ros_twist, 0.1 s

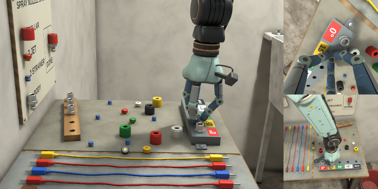R 262 -242 42, 4 3 -100, 97 25 5, 12, tips 0 -13 146, 13 8 146, -13 8 146. Camera 229 575 373, 19 -92 -33, -98 -21 2

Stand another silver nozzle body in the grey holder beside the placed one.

twist: {linear: {x: 0.000, y: 0.000, z: -0.006}, angular: {x: 0.00, y: 0.00, z: 0.00}}
gripper: {position: 0.000}
thumb: {thumb_x: 0.000, thumb_y: -0.027, thumb_z: 0.016}
index: {index_x: 0.051, index_y: 0.026, index_z: 0.029}
middle: {middle_x: -0.049, middle_y: 0.026, middle_z: 0.029}
